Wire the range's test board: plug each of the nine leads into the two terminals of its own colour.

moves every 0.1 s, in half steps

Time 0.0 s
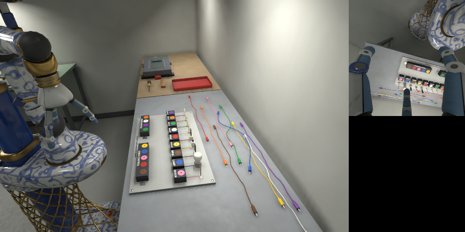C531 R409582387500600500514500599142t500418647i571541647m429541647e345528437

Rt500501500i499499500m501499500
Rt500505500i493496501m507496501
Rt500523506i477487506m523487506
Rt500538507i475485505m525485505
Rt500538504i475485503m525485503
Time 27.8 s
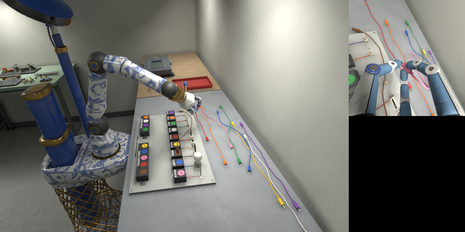C531 R520631490553568551573494432015t500477647i511501644m488499644e412557472

R460502366454472474500
R460504368456472476500
R460506368456470478500
R462508366456470482500
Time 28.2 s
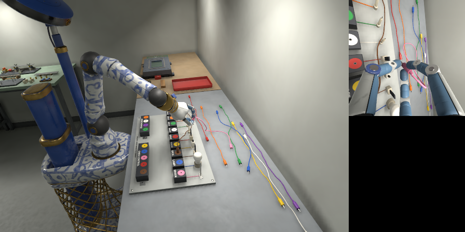C531 R512632462557571540580461455015t500477647i511501644m488499644e407556469

R462508366456472484500
R462512366460474486500
R462516368462474488500
R462522368464474490500
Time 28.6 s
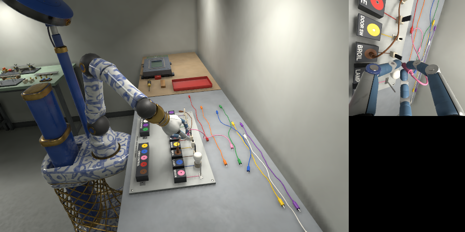C531 R504634434559575531581443485015t500477647i511501644m488499644e409557464

R462528372466476492500
R466538386472480494500
R472546404478484494500
R482548436486492496500
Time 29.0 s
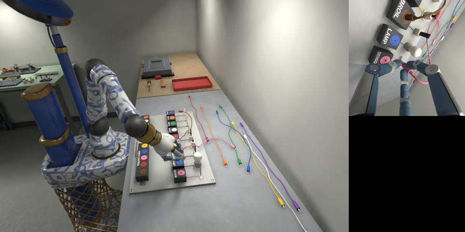C531 R497642410559577524578438510015t500477647i511501644m488499644e416560455

R490542464
R496526488498500500500
R498510496
hold
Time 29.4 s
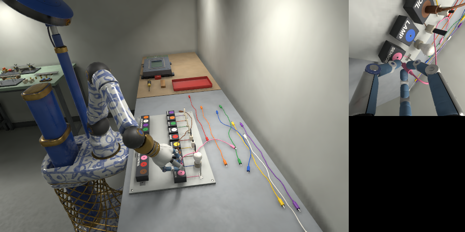C531 R496648405559577523577437512015t500477647i511501644m488499644e418562451

hold
R498504504498500500500
R494510506
R494512504
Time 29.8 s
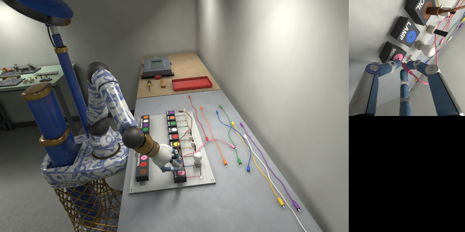C531 R495649406559577522577437513015t500477647i511501644m488499644e418562452

R498512502
R500512500
R500512500
R500510500
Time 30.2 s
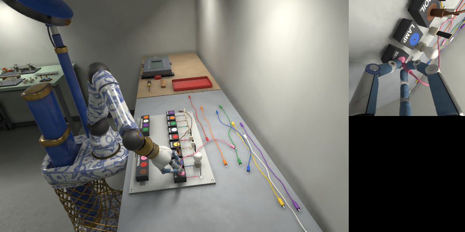C531 R495651406559577522577437513015t500477647i511501644m488499644e418562451

R500510500
R500510500
R500510500
hold
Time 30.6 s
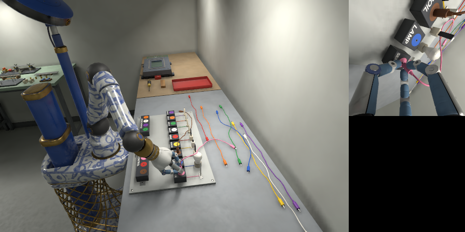C531 R495653406560577522577437513014t500478646i511502644m488499644e419563450

hold
Rt500498501
Rt500497502
Rt500501502i499502498m500503498
Rt500504502i510506499m490506499
Rt500505501i510506498m490506498
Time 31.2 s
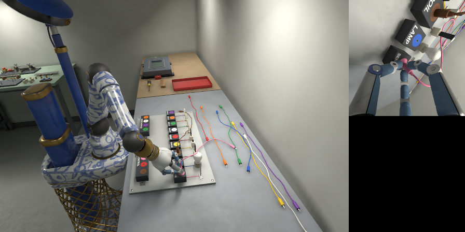C531 R495653406559577522577437513015t500482647i513504643m485501643e419563450

Ri511505498m490506498
Rt500500499i506503500m494503500
Rt500497499i501500502m499500502
Rt500496499
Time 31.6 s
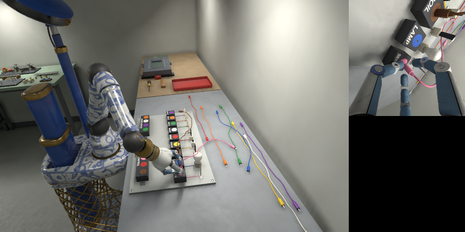C531 R495653406559577522577437513028t500483647i522508643m476506643e419563450

Rt500497500i496500502m504500502
Rt500496500
Rt500496501m503501501
Rt500495502
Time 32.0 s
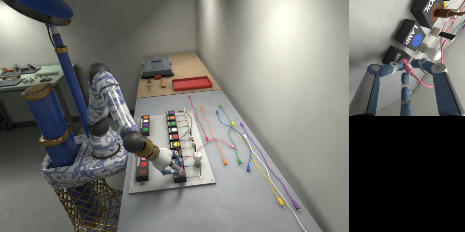C531 R495653406560577522577437513024t500481646i519508645m480507645e419563450

Rt500496503
Rt500496503
R500502500500500504500t500496503
R502496502496500516500
R506490502490500530500
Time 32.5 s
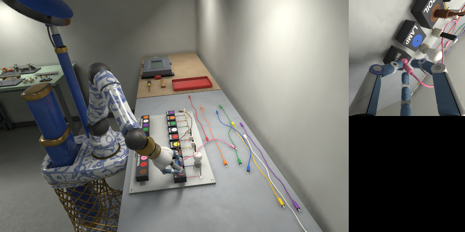C531 R495653406553582521581443514025t500480648i519508645m481507645e420563451

R510482502484500544500t500496500
R512476502478500554500t500500498
R512476502478500558500t500502498i499501501m502501501e558518532
R512478502478500554500t500503499m502502501e566526528
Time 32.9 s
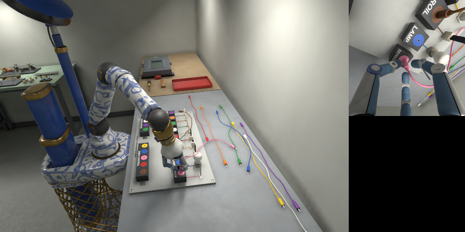C531 R496649406519598508596480520025t500479647i518509645m481508646e427565457

R512484502482500544500i498501501m502502501
R508488502486500532500
R504494500492500518500i499500501
hold
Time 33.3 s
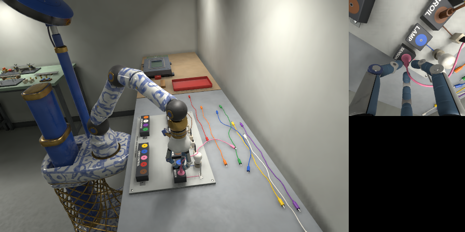C531 R497647406500600499598500521023t500481647i517510647m483509646e437569460

hold
hold
R498502502t500505500i495497500m504498500
R496502502502500500500
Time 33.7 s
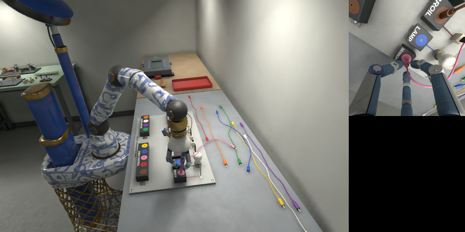C531 R497647406500600499598500521021t500482647i516509647m484509646e437569460

R496502502t500505500i495497500m504498500
R498502500t500505500i495497500m504498500
R500502500t500505500i495497500m504498500
R500504500t500505500i495497500m504498500
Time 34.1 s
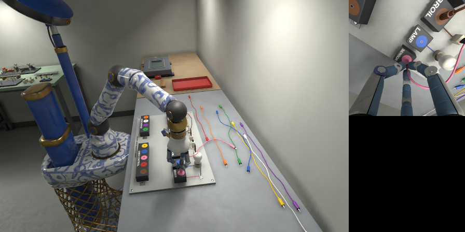C531 R496648406500600500598500521006t500489647i509505647m489506647e437569460

R500510500t500505500i494497499m504498500
R500518500t500505500i497499499m505498500
R500524500t500508496i489494494m510495495
R500526500t500515491i480488486m520489487
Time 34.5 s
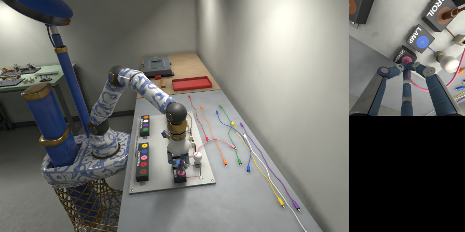C531 R496650406500600500598500521002t500493647i507504647m491505647e437569460

R502522500t500511494i485491491m514492491
R502518500t500507497i491495496m508495496
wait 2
R502510500t500505497i493496496m507496496
R502502500t500497498i501501498m501500498
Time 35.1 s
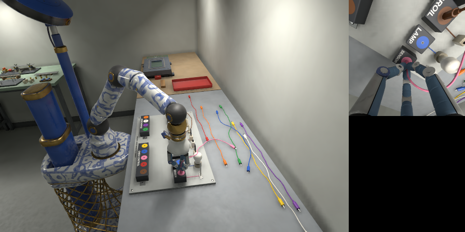C531 R496650406500600500598500521002t500492647i507503647m490505647e437569460

R502500500t500489500i509506500m493504500
R500494500t500487500i512508500m491506500
R502474502t500489501i511507501m491506501
R510454510498496500500t500495500m495503500
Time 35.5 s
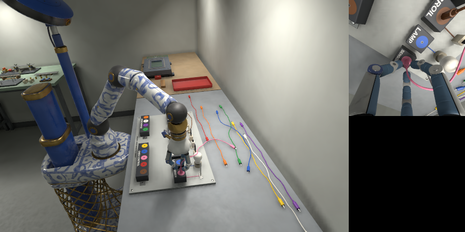C531 R496648406500600500598500521024t500479647i517510646m483510647e437569460

R530436532488476502500t500499500i502501500m498501500
R548430556478454504500
R564444576468436506500
R570464582462426506500
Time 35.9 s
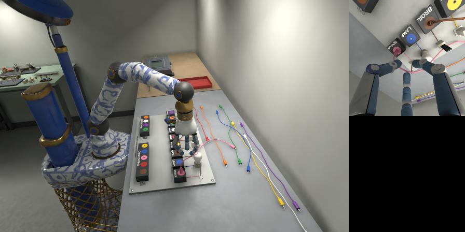C531 R505635416500599485588507547028t500478647i519511646m481511647e435567467

R570482582462420506500
R564492578462420506500
R562502574462420506500
R560506572460422506500
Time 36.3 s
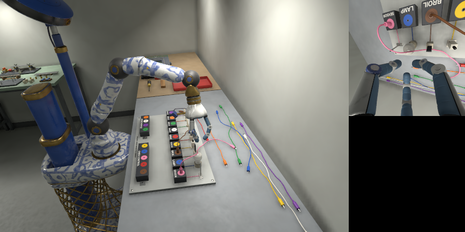C531 R517633430509593464554526580028t500478647i519511646m481511647e434566477

R558508570460422506500
R558512570462422506500
R560518566462422506500
R562526566462420506500e500504530
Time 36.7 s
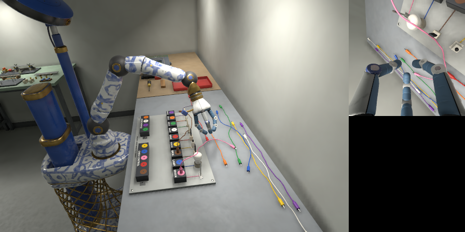C531 R532635446534579449497555583028t500478647i519511646m481511647e432565484

R564536562462420506500
R566546558464422504500
R566564546466426504500
R558578532468432504500
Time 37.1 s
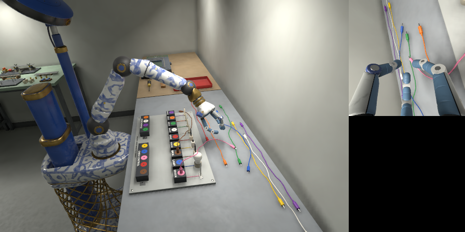C531 R547644459558568455455573552028t500478647i519511646m481511647e436568489

R542576514478452504500
R524562500490472502500
R510534494
R502512496500498498500
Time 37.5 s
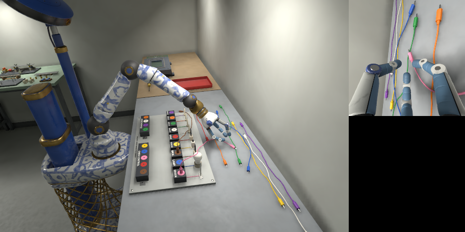C531 R553656461567565463443576531028t500478647i519511646m481511647e442574492

hold
hold
hold
hold
R500500498
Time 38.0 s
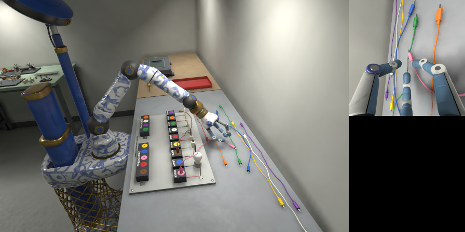C531 R553657461567564463444577531028t500478647i519511646m481511647e442574492

R500498496
hold
hold
hold
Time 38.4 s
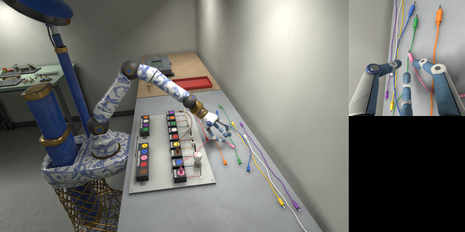C531 R554657461567564463444577531028t500478647i519511646m481511647e442574492

R516504490
R532508480500498500500
R538514476
R532516480
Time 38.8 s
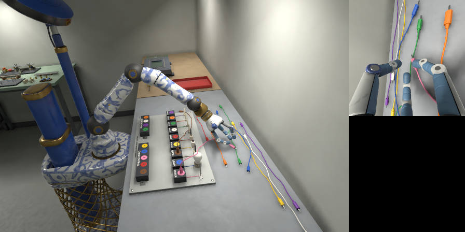C531 R559659457567565464443576530028t500478647i519511646m481511647e446577489

R522524488
R512530494
R504530498
R500528500
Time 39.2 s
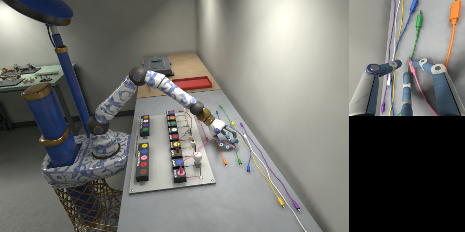C531 R562664456567564464443576530028t500478647i519511646m481511647e451581489

R500520498
R500514498
R500512500
Ri501503501m500503501
